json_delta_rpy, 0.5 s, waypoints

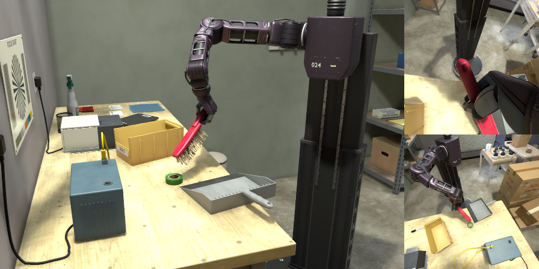R 406 -355 194, -3 -54 -84, -46 76 -47, 0, tips 13 27 103, 17 39 103, 4 37 102, -11 44 100, -24 48 90. Camera 1487 415 556, -78 -55 -30, -58 82 0

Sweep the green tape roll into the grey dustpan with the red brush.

{"arm": {"position": {"x": 37.5, "y": -27.5, "z": -21.7}, "rotation": {"roll": -0.5, "pitch": -0.7, "yaw": 5.0}, "thumb": {"thumb_x": 2.6, "thumb_y": 24.8, "thumb_z": -9.7}, "index": {"index_x": -0.9, "index_y": -14.0, "index_z": -6.9}, "middle": {"middle_x": 0.9, "middle_y": -8.6, "middle_z": -6.1}, "ring": {"ring_x": 1.8, "ring_y": -5.3, "ring_z": -2.9}, "little": {"little_x": 2.0, "little_y": -2.4, "little_z": -0.8}}}
